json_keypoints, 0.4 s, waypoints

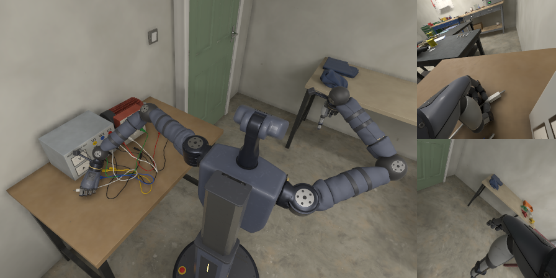R 506 -187 396, 0 0 -100, 100 0 0, 96, tips 15 -12 123, 21 106 124, 4 106 125, -13 107 122, -28 104 102. L -186 706 -5, -16 30 -94, 89 46 0, 0, tips 18 -35 106, 19 -57 108, 7 -43 74, -10 -40 66, -21 -39 60. Base. Camera -583 -149 1107, 66 32 -68, 49 -87 7
{"right": {"points": [506.0, -187.0, 516.4, 447.8, -186.9, 396.5, 563.8, -186.9, 396.3], "thumb": [14.9, -12.1, 123.1], "index": [21.1, 105.7, 124.2], "middle": [3.9, 106.3, 125.3], "ring": [-12.5, 106.7, 121.6], "little": [-28.1, 104.4, 102.2]}, "left": {"points": [-166.6, 669.9, 108.3, -176.8, 710.8, -4.5, -194.5, 701.5, -4.5], "thumb": [17.8, -35.1, 105.8], "index": [19.0, -56.8, 107.7], "middle": [6.7, -43.2, 74.2], "ring": [-9.8, -40.4, 65.8], "little": [-21.3, -39.3, 59.5]}, "base": [0.0, 0.0, 0.000]}

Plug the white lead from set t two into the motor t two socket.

{"right": {"points": [505.7, -185.9, 516.8, 447.6, -185.9, 396.9, 563.6, -185.8, 396.8], "thumb": [14.9, -12.0, 123.1]}, "left": {"points": [-166.0, 670.3, 105.4, -175.9, 711.1, -7.5, -193.6, 701.8, -7.5], "thumb": [20.9, -55.7, 93.3], "index": [23.0, -38.0, 94.4], "middle": [6.7, -43.2, 71.2], "ring": [-9.8, -40.4, 62.8], "little": [-21.3, -39.3, 56.5]}}
